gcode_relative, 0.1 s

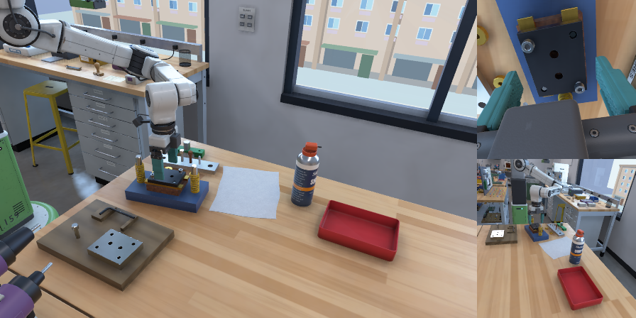R 764 44 106, 0 0 -100, 16 -99 0, 88. Base. Camera 1285 -685 667, -31 80 -51, 92 39 4

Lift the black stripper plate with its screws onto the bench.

G91 G1 X0.0 Y0.0 Z-4.2
